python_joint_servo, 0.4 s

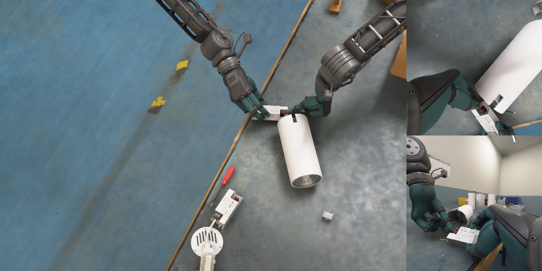R joints 41 7 -94 66 -68 -21 155, 472 209 27, 12 71 -69, 83 31 47, 34, tips 16 23 124, 24 72 125, 7 71 125, -10 43 56. L joints 27 66 -61 101 70 -51 137, 452 292 31, 28 -76 -59, 14 -57 81, 0, tips 15 -41 125, 17 -52 126, 6 -44 67, -10 -42 59. Torso joints 409. Base. Camera 1242 498 1352, -42 -27 -87, -42 90 -8
right.servo_j([0.709, 0.122, -1.636, 1.157, -1.185, -0.364, 2.707])
right.gripper.move(0.034)
right.move_thumb(0.016, 0.023, 0.124)
right.move_index(0.024, 0.072, 0.125)
right.move_middle(0.007, 0.071, 0.125)
right.move_ring(-0.010, 0.043, 0.056)
left.servo_j([0.470, 1.144, -1.060, 1.754, 1.229, -0.889, 2.390])
left.gripper.move(0.000)
left.move_thumb(0.015, -0.041, 0.125)
left.move_index(0.017, -0.052, 0.126)
left.move_middle(0.006, -0.044, 0.067)
left.move_ring(-0.010, -0.042, 0.059)
torso.move(0.409)
base.move(0.000, 0.000, 0.000)

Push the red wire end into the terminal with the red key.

right.servo_j([0.706, 0.119, -1.637, 1.151, -1.197, -0.364, 2.713])
right.gripper.move(0.019)
right.move_thumb(0.016, 0.054, 0.113)
right.move_index(0.022, 0.054, 0.120)
right.move_middle(0.006, 0.056, 0.119)
left.servo_j([0.469, 1.143, -1.060, 1.752, 1.230, -0.887, 2.388])
left.gripper.move(0.005)
left.move_thumb(0.015, -0.032, 0.125)
left.move_index(0.016, -0.060, 0.126)
left.move_middle(0.006, -0.044, 0.074)
left.move_ring(-0.010, -0.040, 0.067)
